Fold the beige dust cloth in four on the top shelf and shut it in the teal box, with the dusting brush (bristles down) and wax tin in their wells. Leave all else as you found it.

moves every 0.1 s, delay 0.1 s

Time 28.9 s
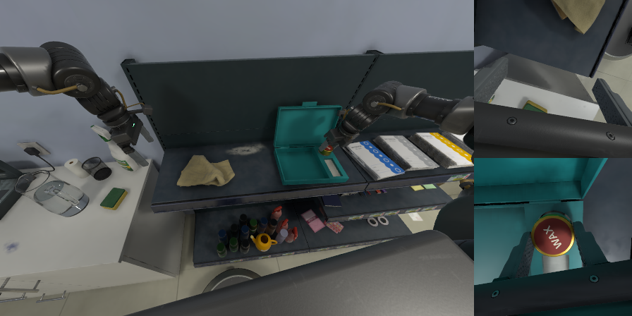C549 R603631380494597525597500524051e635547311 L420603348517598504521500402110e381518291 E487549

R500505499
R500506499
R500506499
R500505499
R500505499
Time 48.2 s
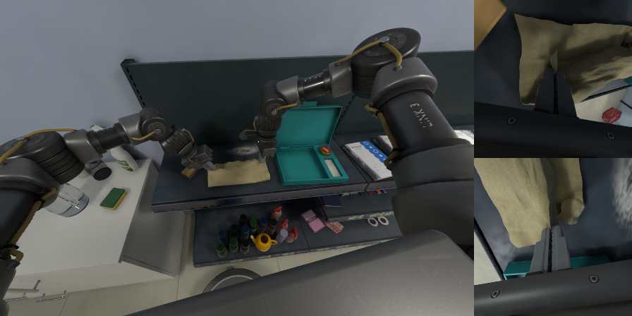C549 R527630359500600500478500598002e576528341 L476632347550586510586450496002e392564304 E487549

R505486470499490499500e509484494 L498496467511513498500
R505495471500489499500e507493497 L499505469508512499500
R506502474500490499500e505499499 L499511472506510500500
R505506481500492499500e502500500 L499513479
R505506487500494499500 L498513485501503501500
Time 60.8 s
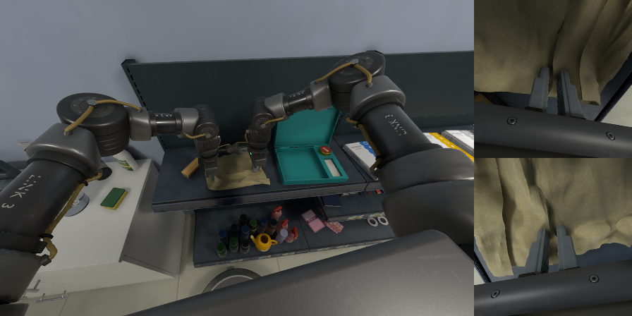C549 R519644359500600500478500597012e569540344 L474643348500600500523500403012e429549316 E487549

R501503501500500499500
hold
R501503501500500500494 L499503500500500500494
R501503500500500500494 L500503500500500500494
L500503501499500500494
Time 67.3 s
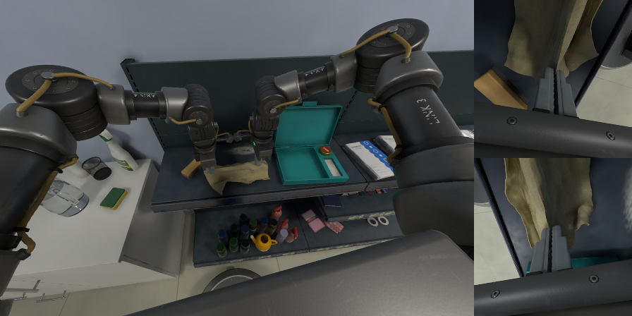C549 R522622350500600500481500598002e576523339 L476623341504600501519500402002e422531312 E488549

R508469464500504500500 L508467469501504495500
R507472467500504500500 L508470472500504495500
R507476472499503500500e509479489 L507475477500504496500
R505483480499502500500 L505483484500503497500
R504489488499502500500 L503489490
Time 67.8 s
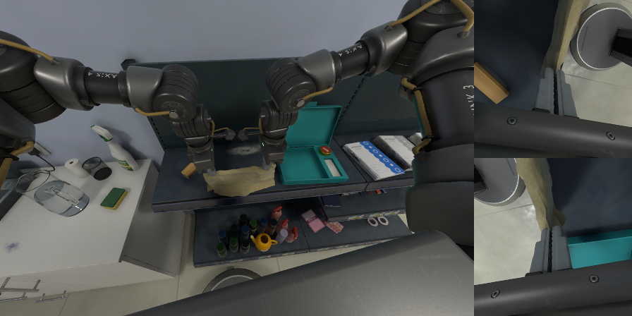C549 R526608334500600500488500599002e582512334 L480608328512599502512501401002e414523309 E487549

R502495494 L501495495499501499500
hold
L500500500
hold
hold
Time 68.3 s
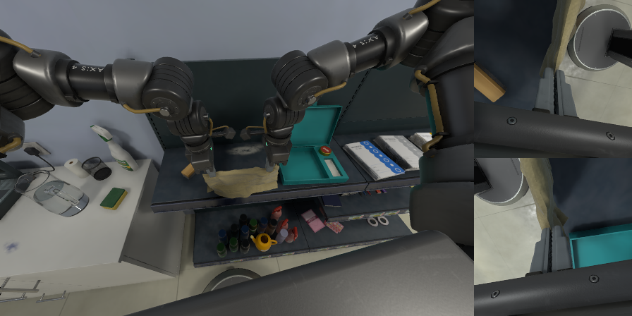C549 R527606331500600500489500599002e583511333 L480606325514599501511500401002e414522308 E487549

hold
hold
hold
hold
hold
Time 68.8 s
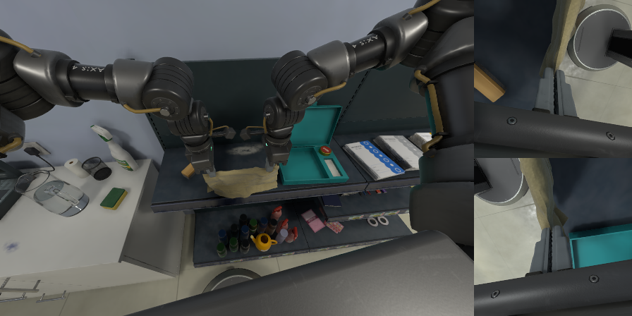C549 R527606331500600500489500599002e583511333 L480606325514599501511500401002e414522308 E487549

hold
hold
hold
hold
hold
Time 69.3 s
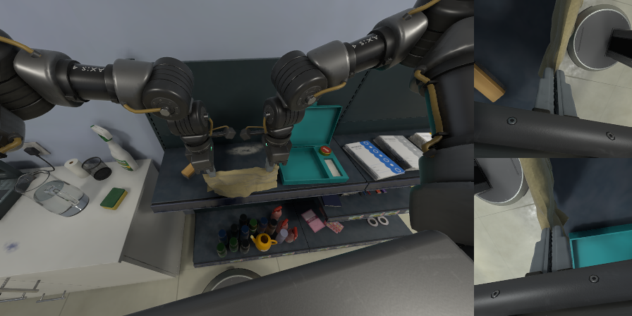C549 R527606331500600500489500599002e583511333 L480606325514599501511500401002e414522308 E487549

hold
hold
hold
hold
hold
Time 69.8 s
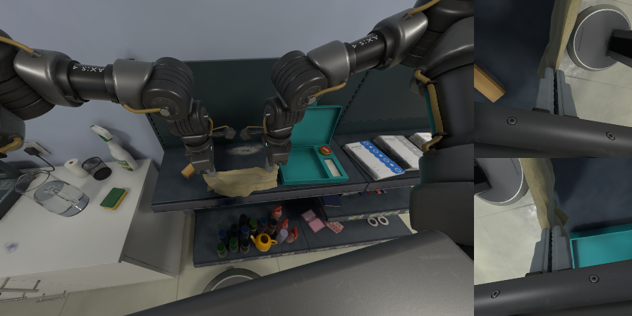C549 R527606331500600500489500599002e583511333 L480606325514599501511500401002e414522308 E487549

hold
R500504500497500499500 L500504500498500498500
R500508500493500499500 L500509501494500497500
R499515501489500499500 L500516501490499495500
R499519503486500499500 L500520503488499493500
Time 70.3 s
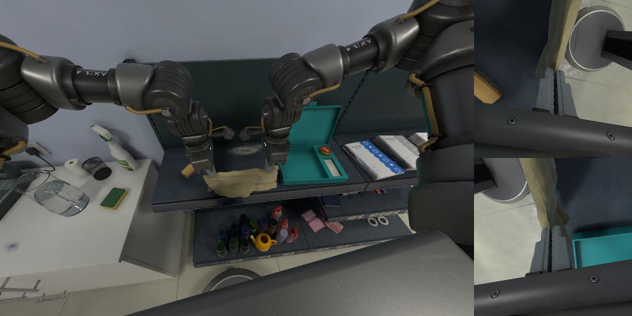C549 R527609332501600491489509599002e582515336 L481609326518598494512492401002e412526310 E488549

R499520506486500498500 L499521507488499494500
R499518510488500499500 L498518513491500495500
R498516520493500499500 L498516522495500497500
R497516530 L497515531e515506505
R496515536 L497515536
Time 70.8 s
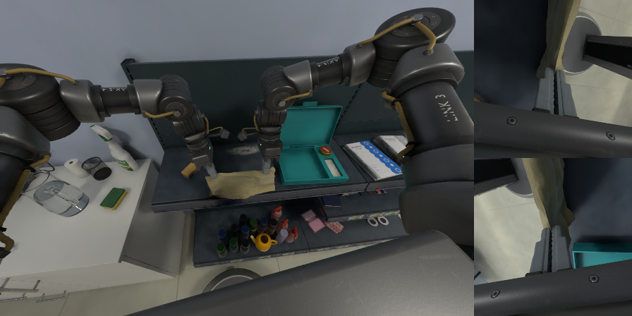C549 R526618340503596474489526596002e577524340 L480619335525595480511477403002e414536312 E487549

R496516538 L496516538
R496518538e478510505 L496518537
R496519537 L496518536
R496522534 L496522533
R497525531 L496526529
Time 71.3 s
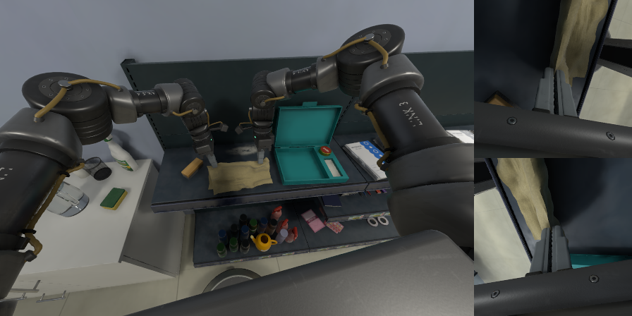C549 R523628359503596474489526596002e565531342 L477628354525595480511477403002e429542315 E487549

R498527526e479529505 L497527525
R498526521e483529504 L498525520
R498522514e485522502 L499521515
R499515509 L500514510
R499508504 L499507504
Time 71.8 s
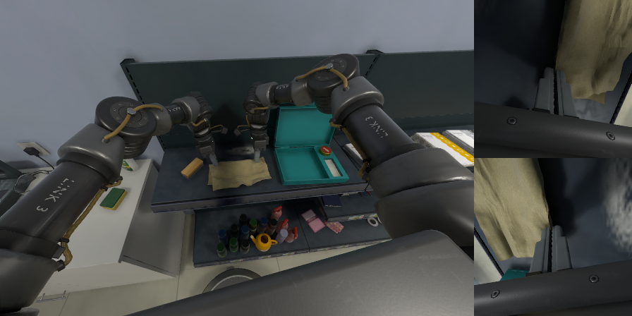C549 R522640369503597474489526596002e556542344 L476640363525595480511477403002e444553315 E487549

L499502501
hold
hold
hold
R501498500499500500520 L500498500500500500520
R500496500 L499496500
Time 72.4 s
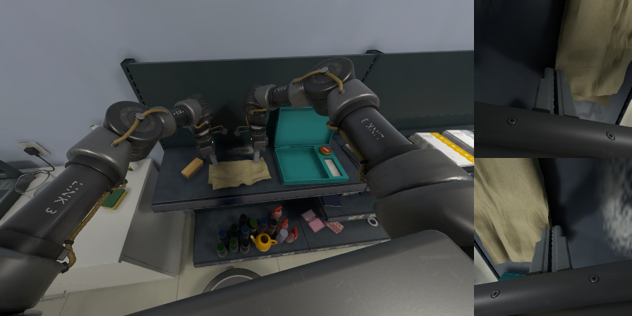C549 R522640369503597474489526596004e556543344 L476640364525595481511478403002e444554315 E487549

R500494500 L499494500
R500491500 L499491500
R500484500 L500484500
R499479500501499500522 L500477500
R497478498502494501500 L498473499
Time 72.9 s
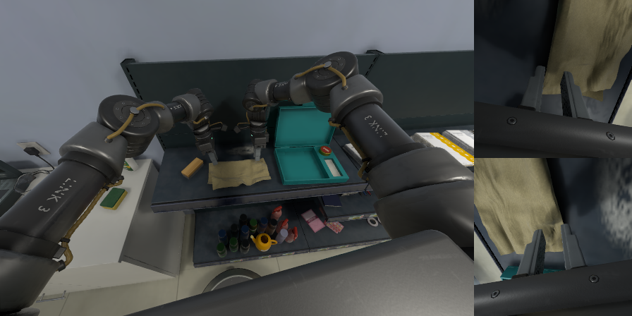C549 R522634370503597474489526596036e556539343 L476634364525595481511478403022e443549315 E487549

R495480494504488502500 L495473496500499500508
R491484490507481503500 L487476490501498501500
R488488488509475504500 L478479482502497502500
R486489486510470505500 L468481473502495502500e433478492
R484490485510469505500 L462481467503494502500e426479485
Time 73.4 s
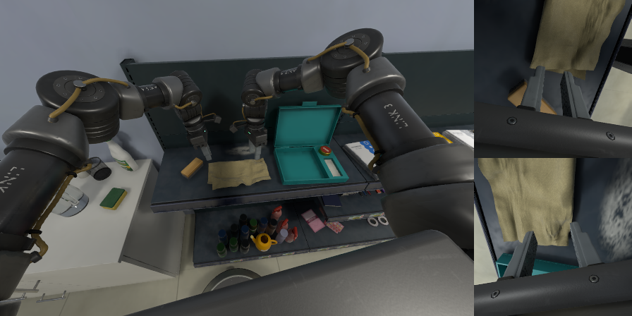C549 R517626365504599488453512587044e561528342 L467622357523596484516480403025e422537314 E487549

R484492485508468505500 L459482465504493502500
R485495487506467504500e498486496 L459482464504493503500
R485499490504466503500e492490497 L459482464503493503500
R485503492502466502500e490498499 L459483464503494503500
R485505493500466501500e490506501 L458484465503494503500
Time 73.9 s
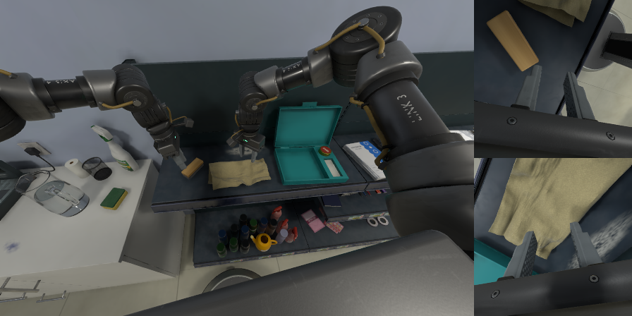C549 R509625359500600500411500545044e559523340 L446612339520598495529489405030e389529301 E487549

R485505494500467500500 L458483464503493503500
R486505494500469500500 L458483464502493503500
R487504494500472500500 L459483464502493503500e463481460
R491503496500479500500 L461485466502494503500e469477459
R494503497500487500500 L466485470502495503500e473483462
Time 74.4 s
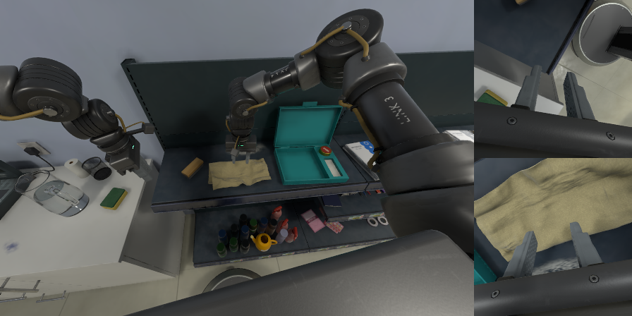C549 R503627356501600500400501494044e553524340 L425603321515599504541497409030e369521280 E487549

R498502499500494500500 L475489478502496502500e480493471
L484493486501497501500e487497480
L492498493
R500500500500500501500
hold
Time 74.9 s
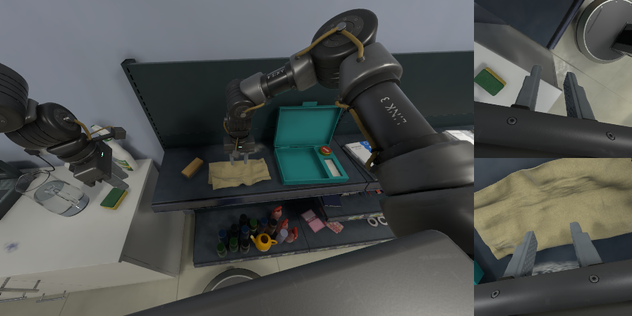C549 R502628356500600500401500489044e552524340 L417600314513599506545500411030e362519270 E487549

hold
R500507500
R499515500e498515504
R498524501e499527507
R498529502
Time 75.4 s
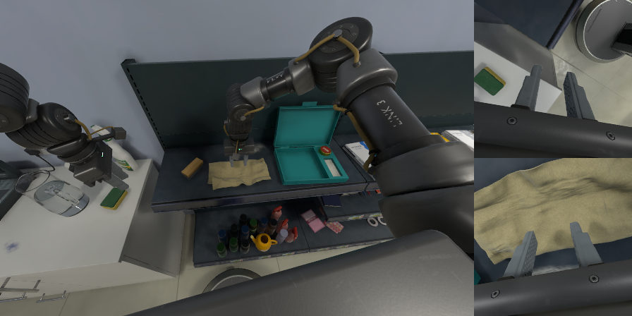C549 R501633356500600500401500489044e552530342 L417600314513599506545500410030e362519271 E487549

R500527501
R500520500
R500514499 L500499499
R500510499
R500506500
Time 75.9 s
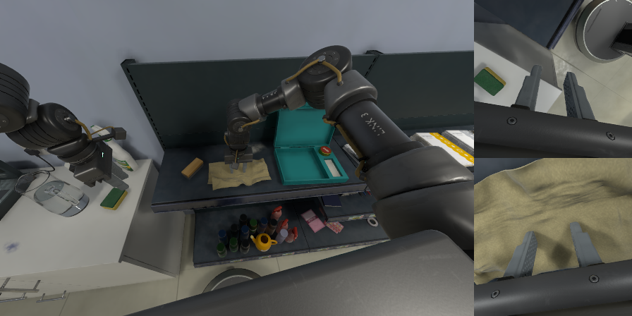C549 R501643356500600500401500489044e550538343 L417600314513599506545500410030e362519271 E487549

hold
R500503500500500500497
hold
hold
R501503500499500500497
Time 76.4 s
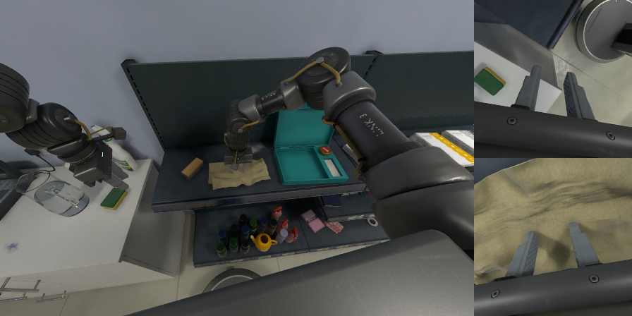C549 R501643356500600500401500489041e550538343 L417600314513599506545500410030e362519271 E487549

hold
R501503500500500500497
hold
R501503499500500500497
hold
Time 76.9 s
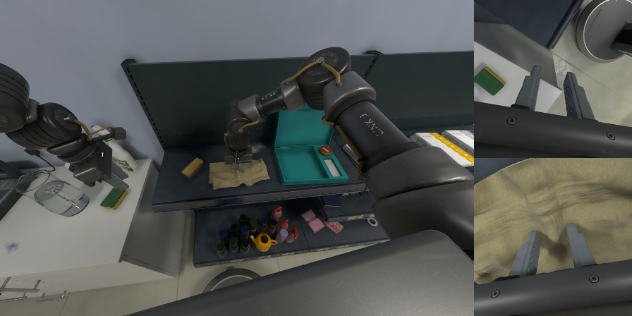C549 R501643356500600500401500489033e550538343 L417600314513599506545500410030e362519271 E487549

hold
R501503500499500500497
hold
R501503500500500500497
hold
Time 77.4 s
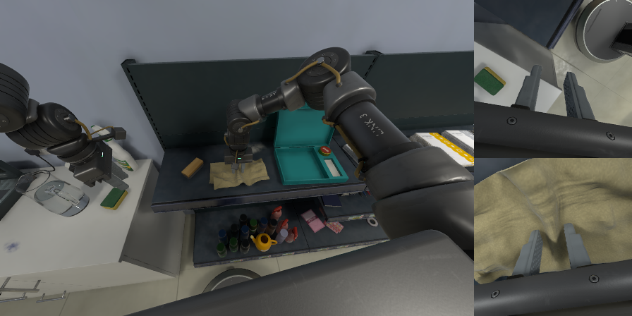C549 R501643356500600500401500489027e550538343 L417600314513599506545500410030e362519271 E487549

R501503500500500500497
hold
R500503500499500500497
hold
R501503499500500499497
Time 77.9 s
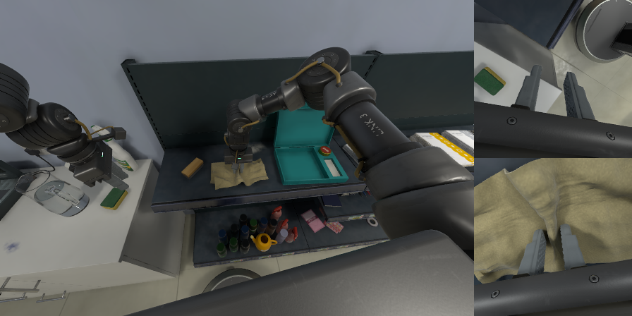C549 R501643356500600500401500489021e550538343 L417600314513599506545500410030e362519271 E487549

hold
R501503499500500500497
hold
R501503500499500500497
hold
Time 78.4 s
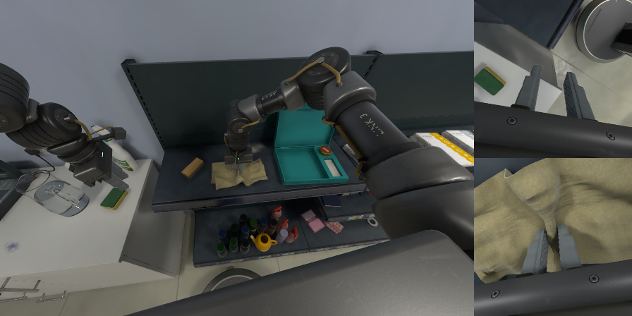C549 R501643356500600500401500489013e550538343 L417600314513599506545500410030e362519271 E487549

R501503500500500500497
hold
R501503500500500500497
hold
hold
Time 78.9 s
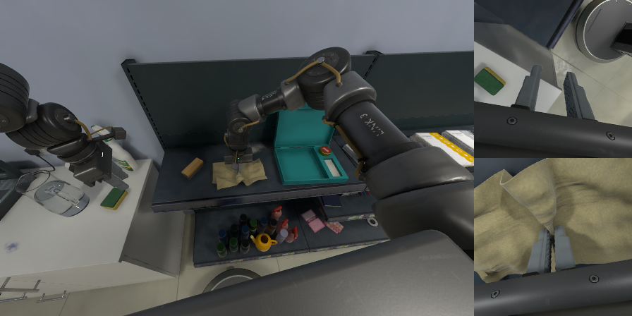C549 R501643356500600500401500489007e550538343 L417600314513599506545500410030e362519271 E487549

hold
R501496499
R501487499
R499476500499500500500
R496466500499500502500
R489460499499500507500
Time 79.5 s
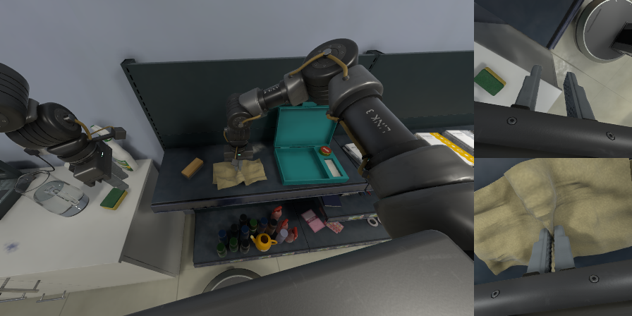C549 R500634356499600499401499489006e552532342 L417600313513599506545500410030e362519270 E487549

R484457500499500511500e517474495
R479457500499500513500e520477495
R477458500498500515500e522484496
R482469500498500514500
R490483501499500512500
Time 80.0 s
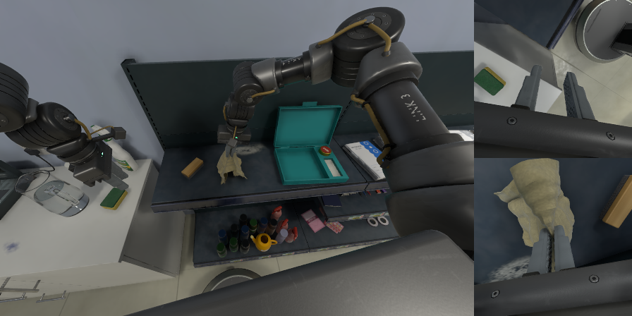C549 R490613356476597497404476489006e563522340 L417600314513599506545500410030e362519271 E487549

R500500501499500510500
R511514501499500509497
R524520502499500507500
R534519504
R538516504
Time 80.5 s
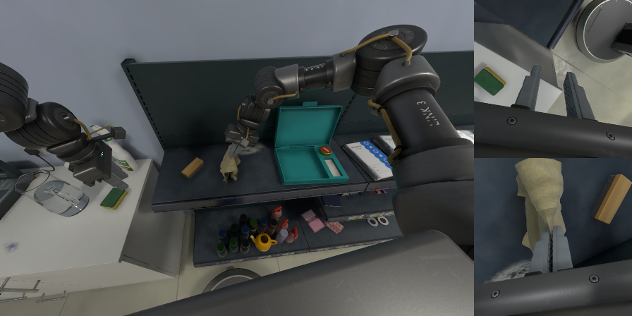C549 R498619357463593496408463490003e579530341 L417600314513599506545500410030e362519270 E488549

R539516503
R538517503e531508494
R537519504500500500507e527510494
R534522504e526512494
R532525503e521516495
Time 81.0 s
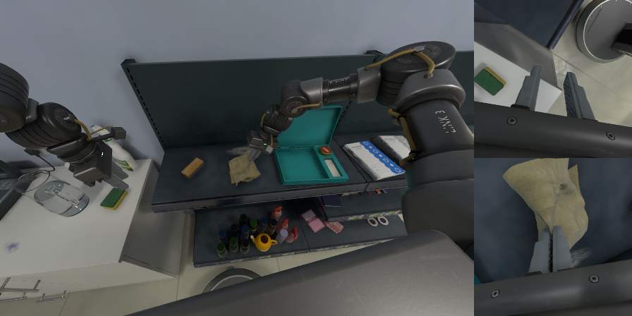C549 R518628359463593496408463490004e594536338 L417600314513599506545500410030e362519271 E488549

R527526503e517515496
R522525503e512514497
R515521501500500500500
R510515501
R505508500
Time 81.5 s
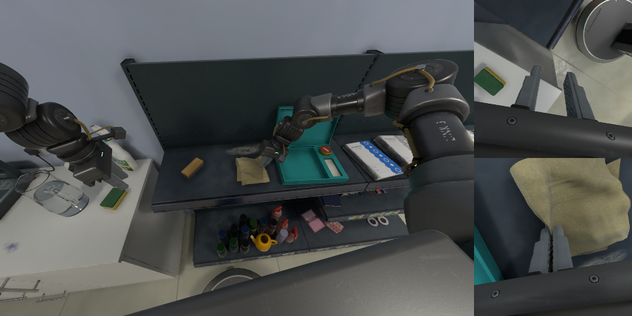C549 R528640360463593496408463490004e600542337 L417600314513599506545500410030e362519271 E487549

hold
hold
hold
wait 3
R501498500500500500517
R501496500
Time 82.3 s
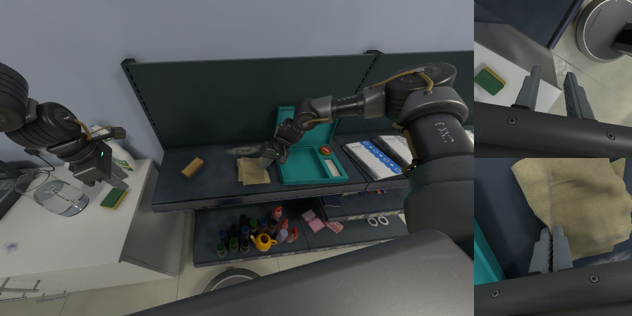C549 R528641360463593496408463490004e601543337 L417600314513599506545500410030e362519271 E487549

R501495500
R501493500
R501487500
R501481500500500500516
R500478500500500499500
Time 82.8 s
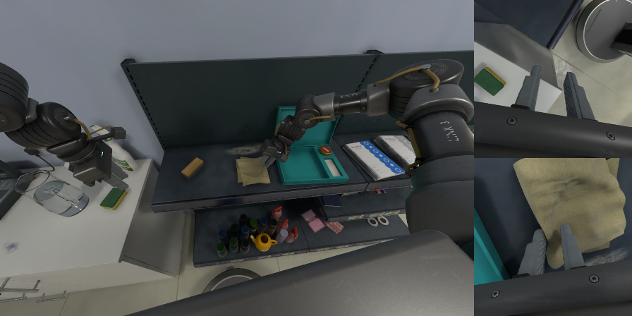C549 R529636360463593496408463490028e602539335 L417600314513599506545500410030e362519271 E487549

R499478500500500496500
R495487499501500490500
R492496499501500485500
R490503499502500481500
R490505500502500479500e441485513
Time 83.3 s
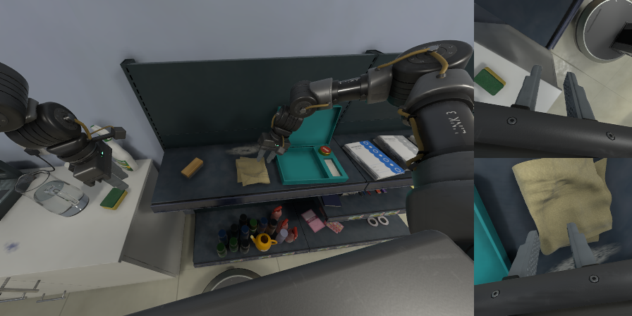C549 R527629360478597497403478489037e588531339 L417600314513599506545500410030e362519271 E487549

R492505500502500483500e447489509
R495503499502500488500
hold
R501500500
hold
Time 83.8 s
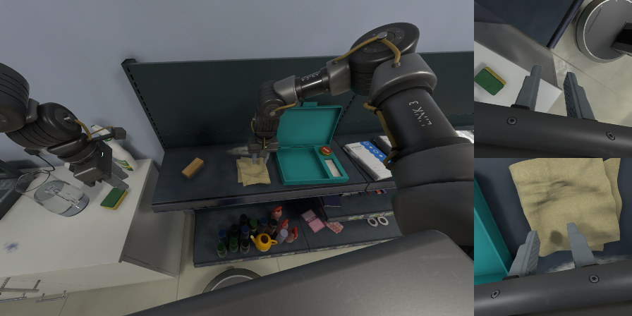C549 R524631360500600500401500489037e573528341 L417600314513599506545500410030e363519271 E488549

R500500500
hold
hold
R499500499
hold
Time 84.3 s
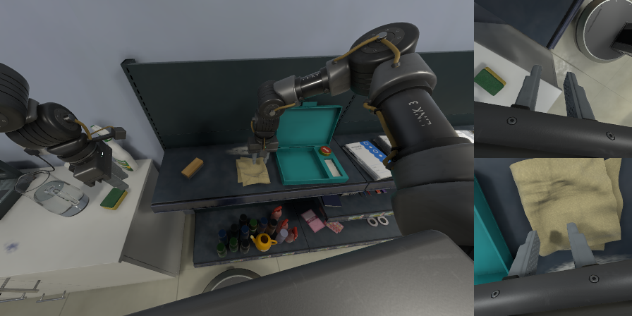C549 R524631360500600500401500489037e573528341 L417600314513599506545500410030e362519271 E488549

hold
R500500500
hold
hold
R502505500
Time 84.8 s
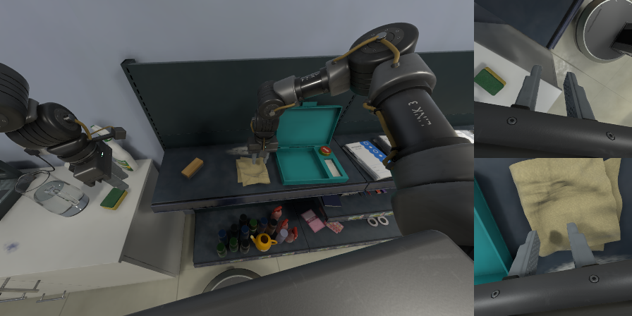C549 R524631360500600500401500489037e573528341 L417600314513599506545500410030e362519271 E487549

R504512500
R506518500
R505521500e501520504
R503520500e503519503
R501515499e502516502
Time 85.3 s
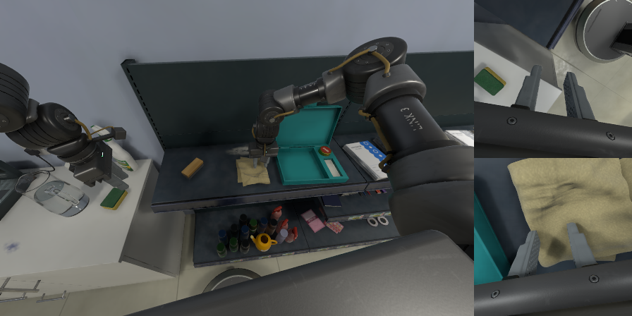C549 R526640360500600500401500489037e574536343 L417600314513599506545500410030e362519271 E487549

R500511500500500500500e501513502
R500508500
R500505500
hold
R500503500500500500497
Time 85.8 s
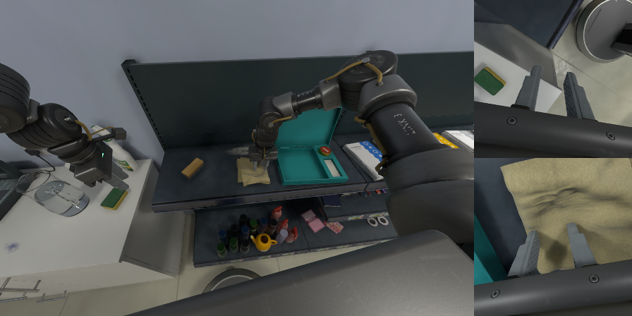C549 R526643360500600500401500489037e574539344 L417600314513599506545500410030e362519271 E487549

hold
hold
R500503499500500500497
hold
R501503499499500500497
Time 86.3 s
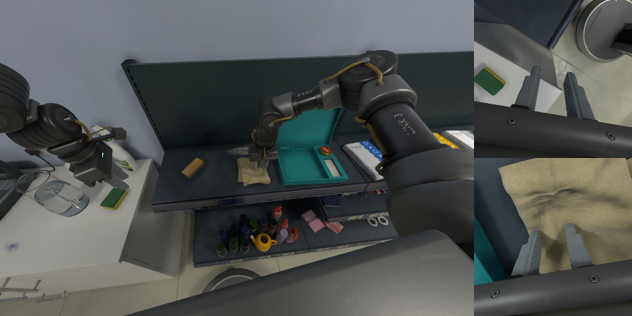C549 R526643360500600500401500489031e574539344 L417600314513599506545500410030e362519271 E487549

hold
R501503500500499499497
hold
R500503500500500500500
hold
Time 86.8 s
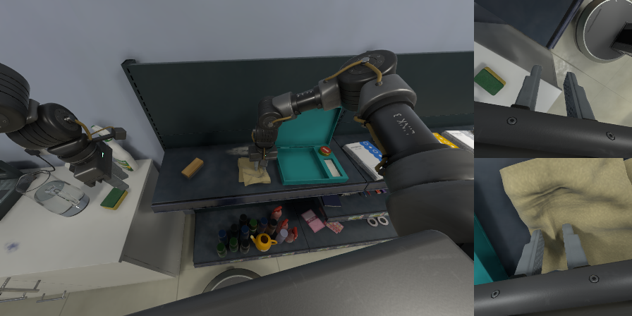C549 R526643360500600500401500489026e574539344 L417600314513599506545500410030e362519271 E487549

R501503500499500500497
hold
R500503500500500500497
hold
R500503500500500500497
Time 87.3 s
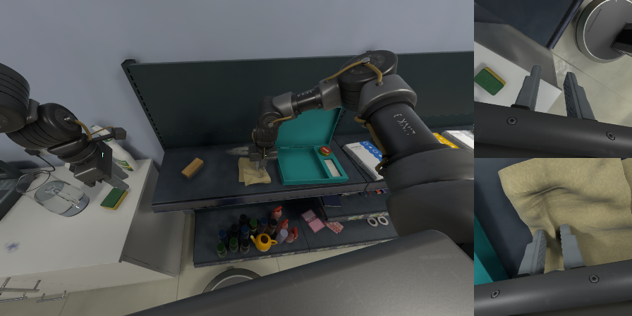C549 R526643360500600500401500489020e574539344 L417600314513599506545500410030e362519271 E487549

hold
R500503500500500500497
hold
R500503499499500500497
hold
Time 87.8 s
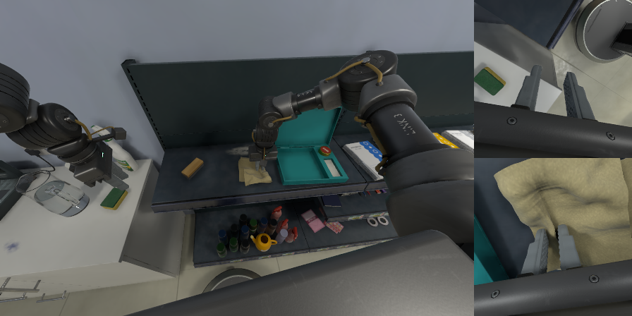C549 R526643360500600500401500489013e574539344 L417600314513599506545500410030e362519271 E487549

R500503500500499500497
hold
R501503500500500500497
hold
R500503500
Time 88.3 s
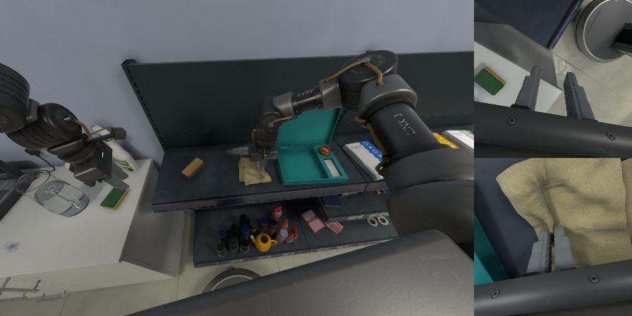C549 R526643360500600500401500489007e574539344 L417600314513599506545500410030e362519271 E487549

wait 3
R500496500
R500487500
R500475500
R500465499
R500459499
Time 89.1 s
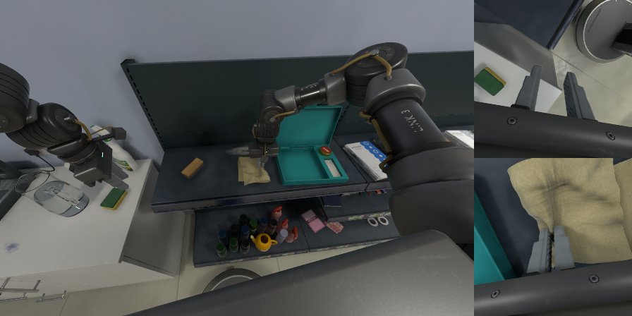C549 R526634360500600500401500489006e576533342 L417600313513599506545500410030e362519270 E487549

R500458499
R500459500e502470491
R500463500
R500471500
R500481500
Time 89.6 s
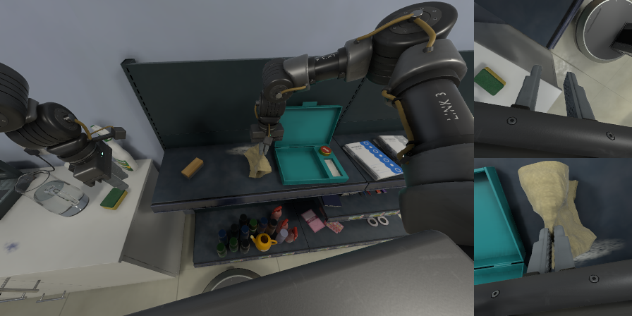C549 R526614360500600500401500489006e578519338 L417600314513599506545500410030e362519271 E487549

R500491500
hold
hold
hold
R500500500
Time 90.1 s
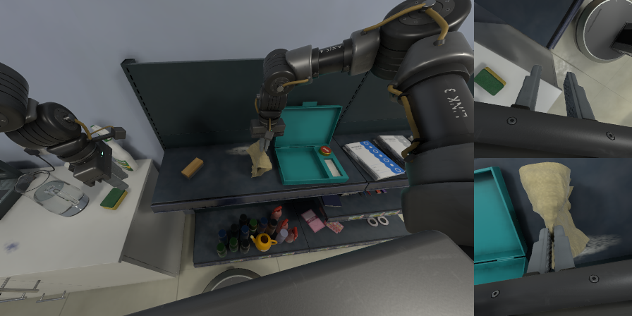C549 R526612360500600500401500489006e578518337 L417600314513599506545500410030e362519271 E487549

hold
R501500500
hold
hold
hold
hold
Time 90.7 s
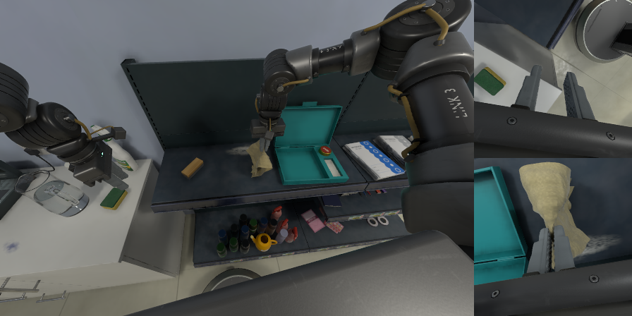C549 R526612360500600500401500489006e578518337 L417600314513599506545500410030e362519271 E487549

R500491500
R501482500500501500500
R505473502500505500500
R509470504501510501500
R515477506502516502500
